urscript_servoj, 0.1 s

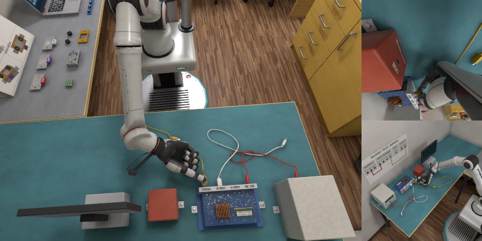R joints 7 38 98 53 62 65, 748 142 57, 61 79 -8, -32 15 -94, 0, tips 17 55 176, 23 80 179, 10 64 88, -14 61 79, -31 59 72. Torso joints 465. Base. Camera 884 90 841, -44 -1 -90, 7 100 -4
servoj([0.1216, 0.6718, 1.7166, 0.9251, 1.0845, 1.1323])
rq_move(255)
set_thumb([0.017, 0.055, 0.176])
set_index([0.023, 0.080, 0.179])
set_middle([0.010, 0.064, 0.088])
set_ring([-0.014, 0.061, 0.079])
set_little([-0.031, 0.059, 0.072])
set_torso([0.465])
set_base([0.000, 0.000, 0.0000])

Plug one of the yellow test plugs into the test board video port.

servoj([0.1223, 0.6542, 1.7493, 0.9385, 1.0781, 1.1152])
set_thumb([0.021, 0.065, 0.173])
set_index([0.025, 0.068, 0.175])
set_ring([-0.015, 0.061, 0.079])
set_base([0.000, 0.000, 0.0001])
